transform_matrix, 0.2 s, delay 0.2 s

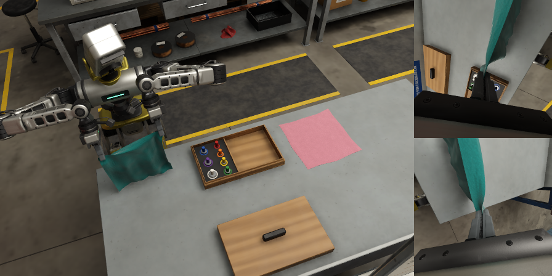R 376 -105 244, 40 1 -91, 91 3 40, 3. L 366 143 274, 40 2 -92, -91 -4 -40, 2. Base. Camera 1214 143 1238, -61 13 -78, 30 95 -8
right matrix: -0.038 0.914 0.404 0.376 0.999 0.035 0.015 -0.105 -0.001 0.404 -0.915 0.244; gripper: 0.003
left matrix: 0.043 -0.915 0.402 0.366 -0.999 -0.038 0.021 0.143 -0.004 -0.403 -0.915 0.274; gripper: 0.002
base: 0.000 0.000 0.000

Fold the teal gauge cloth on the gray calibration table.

right matrix: -0.039 0.924 0.382 0.416 0.999 0.037 0.013 -0.103 -0.002 0.382 -0.924 0.216; gripper: 0.000
left matrix: 0.043 -0.924 0.379 0.408 -0.999 -0.040 0.016 0.145 0.000 -0.379 -0.925 0.245; gripper: 0.000
